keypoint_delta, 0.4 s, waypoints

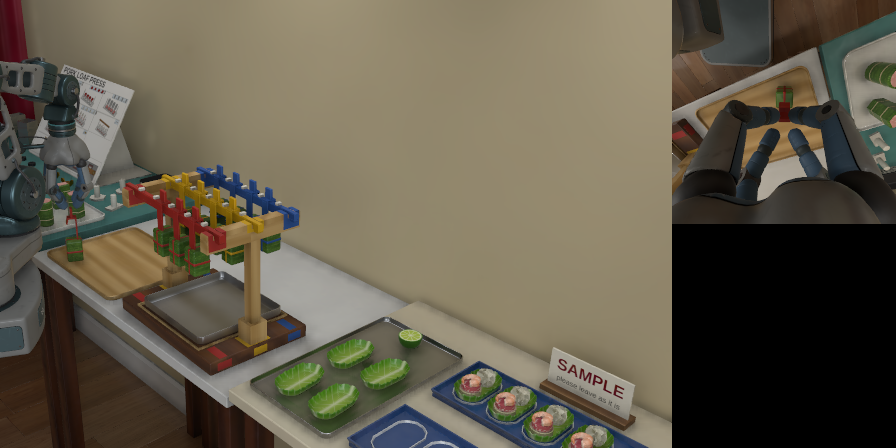R -598 721 1789, 0 100 0, 40 0 92, 23, tips 0 -21 157, 21 0 157, 0 21 157, -21 0 157. Base. Camera 879, 1 39 92, 100 -3 0

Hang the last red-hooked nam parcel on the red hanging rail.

R500522501503500508497500493t500504500i495500500m500496500r505500500 B500500500
